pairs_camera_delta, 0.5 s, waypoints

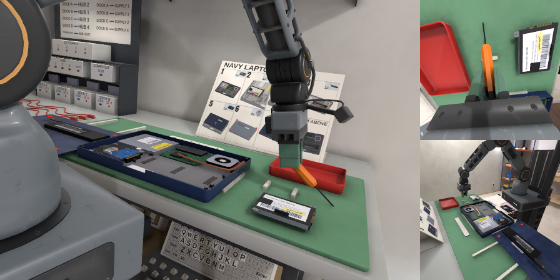R 168 42 581, 8 98 18, -46 19 -87, 18. Base. Camera 257, 12 -96 -27

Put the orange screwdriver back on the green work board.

position x=-23 y=+24 z=+17 rotation rx=+3.5 ry=-1.4 rz=+6.4 grip=-2 | base forward=+0 left=+0 turn_left=+0.0
